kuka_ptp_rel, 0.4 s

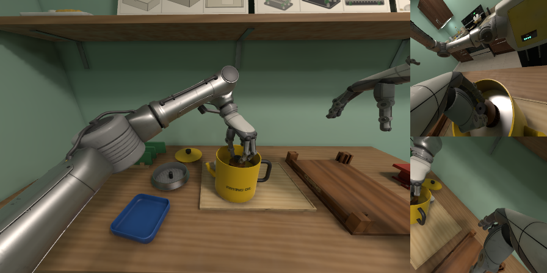R joints 0 96 55 112 102 -104 28, 409 -538 291, 0 0 -100, 100 0 0, 104, tips 9 -10 133, 25 112 135, 7 113 135, -11 113 131. L joints 105 7 -52 60 126 -96 -64, 506 -234 153, 1 -1 -100, 86 52 0, 23, tips 15 -28 134, 26 -67 136, 6 -67 135, -11 -44 72. Torso joints 557. Base. Head -14 24. Camera 144 -27 410, 89 -22 -41, -24 -97 0

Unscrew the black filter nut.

L: PTP_REL {A1 -0.58, A2 2.26, A3 -1.29, A4 4.02, A5 0.00, A6 4.54, A7 5.32}
L: GRIP(5.7)
L: SET_thumb({thumb_x 0.9, thumb_y -10.9, thumb_z -1.6})
L: SET_index({index_x -0.8, index_y 3.8, index_z -1.5})
L: SET_middle({middle_x 0.0, middle_y 1.5, middle_z -1.5})
L: SET_ring({ring_x 0.0, ring_y 0.0, ring_z -3.1})
